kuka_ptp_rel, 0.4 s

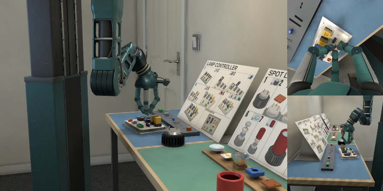R joints -93 -15 129 -29 -87 -136, 122 248 86, 0 0 -100, -73 -68 0, 9, tips 0 -12 152, 12 7 152, -10 6 152. Torso joints 744. Base. Camera 508 -1041 378, -29 94 -17, 96 29 -1

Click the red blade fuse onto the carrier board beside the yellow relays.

PTP_REL {A1 0.08, A2 -0.12, A3 -0.58, A4 0.00, A5 0.66, A6 0.28}
GRIP(0.0)
